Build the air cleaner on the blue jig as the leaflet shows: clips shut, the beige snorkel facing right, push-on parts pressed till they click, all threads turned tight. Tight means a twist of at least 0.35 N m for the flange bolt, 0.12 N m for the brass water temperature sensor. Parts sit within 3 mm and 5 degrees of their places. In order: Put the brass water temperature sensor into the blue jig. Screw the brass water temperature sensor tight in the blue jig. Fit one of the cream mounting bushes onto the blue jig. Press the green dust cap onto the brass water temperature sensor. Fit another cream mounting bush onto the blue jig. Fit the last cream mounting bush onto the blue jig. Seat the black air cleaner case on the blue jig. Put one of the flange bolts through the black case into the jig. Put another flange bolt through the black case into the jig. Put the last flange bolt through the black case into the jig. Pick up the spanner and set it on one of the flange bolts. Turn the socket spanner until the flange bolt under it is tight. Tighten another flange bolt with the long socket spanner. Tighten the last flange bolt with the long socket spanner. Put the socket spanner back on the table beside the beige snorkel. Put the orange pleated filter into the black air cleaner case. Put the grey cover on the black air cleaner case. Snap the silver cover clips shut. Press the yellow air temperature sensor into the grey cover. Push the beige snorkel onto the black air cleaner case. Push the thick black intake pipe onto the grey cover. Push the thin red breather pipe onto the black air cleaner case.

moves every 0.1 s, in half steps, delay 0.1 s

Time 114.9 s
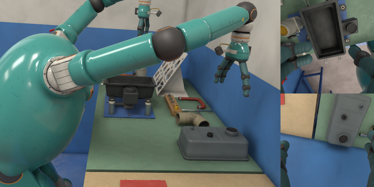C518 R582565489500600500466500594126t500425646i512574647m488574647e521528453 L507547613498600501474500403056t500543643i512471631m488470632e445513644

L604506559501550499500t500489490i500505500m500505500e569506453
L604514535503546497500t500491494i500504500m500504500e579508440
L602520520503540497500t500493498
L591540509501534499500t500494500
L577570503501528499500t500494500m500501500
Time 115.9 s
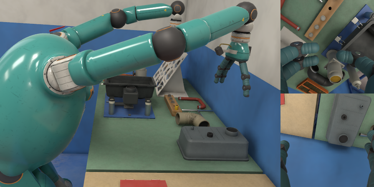C518 R582565489499600499466500594126t500425646i512574647m488574647e521528453 L546574628498600501424500436025t500522629i512480630m488480630e473530629

L520624497500506497500
L518622498500508497500
L518622501500508500500
L517618499500506500500
L513610498
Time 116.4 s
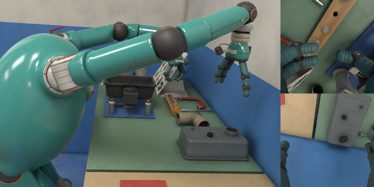C518 R582565489499600500466500594126t500425646i512574647m488574647e521528453 L550605627499600501420500440025t500521629i512480630m488479630e477546632

L508582500499502499500
L503540500
hold
hold
hold
